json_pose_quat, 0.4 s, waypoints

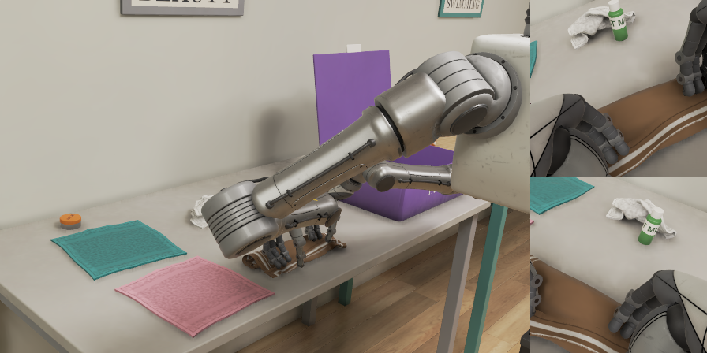R 520 -38 52, -22 27 -94, 97 0 -23, 34, tips 15 26 134, 25 75 135, 6 79 137, -11 76 131. L 496 92 31, -24 -27 -93, -97 0 25, 32, tips 15 -26 134, 25 -75 135, 7 -74 135, -11 -75 131. Base. Camera -357 1099 667, 66 -69 -31, -71 -71 7
{"right": {"position": [0.520, -0.038, 0.052], "rotation": [0.176, -0.707, -0.685, -0.014], "gripper": 0.034, "thumb": [0.015, 0.026, 0.134], "index": [0.025, 0.075, 0.135], "middle": [0.006, 0.079, 0.137], "ring": [-0.011, 0.076, 0.131]}, "left": {"position": [0.496, 0.092, 0.031], "rotation": [0.181, 0.706, -0.685, 0.007], "gripper": 0.032, "thumb": [0.015, -0.026, 0.134], "index": [0.025, -0.075, 0.135], "middle": [0.007, -0.074, 0.135], "ring": [-0.011, -0.075, 0.131]}, "base": [0.000, 0.000, 0.000]}

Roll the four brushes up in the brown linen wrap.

{"right": {"position": [0.512, -0.033, 0.037], "rotation": [0.183, -0.707, -0.683, -0.008], "gripper": 0.035, "thumb": [0.015, 0.027, 0.134], "index": [0.025, 0.074, 0.135], "middle": [0.006, 0.080, 0.136]}, "left": {"position": [0.494, 0.093, 0.028], "rotation": [0.182, 0.705, -0.685, 0.008], "index": [0.025, -0.074, 0.135]}}
